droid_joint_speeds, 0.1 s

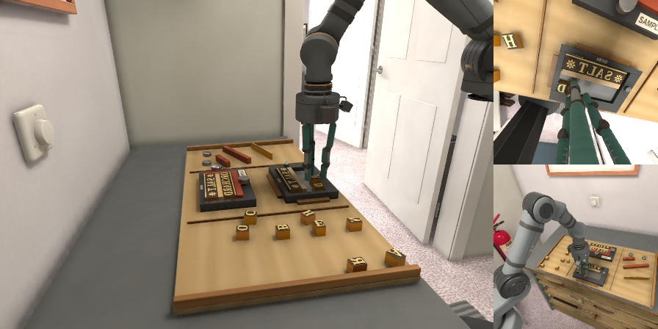R joints 6 1 37 112 -9 36 -90, 562 -57 864, -1 0 -100, 96 -28 -1, 31. Torso joints 756. Base. Camera 653 690 1182, 10 -92 -37, -100 -9 -3

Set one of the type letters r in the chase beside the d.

[-0.01, 0.00, 0.07, 0.03, 0.03, -0.12, 0.04, 0.79, 0.000, 0.000, 0.000, 0.00]
